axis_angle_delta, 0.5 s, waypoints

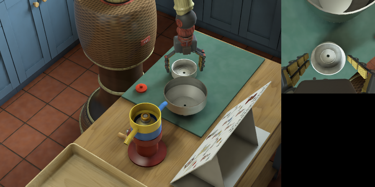R 457 -18 37, 0 0 -100, -63 -77 0, 132. Camera 1427 -1200 1444, -51 48 -71, 71 70 -4

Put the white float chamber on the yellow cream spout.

position: 0.0 0.0 -0.5; rotation: -0.43 0.85 -0.32 0.1; gripper: 10.6
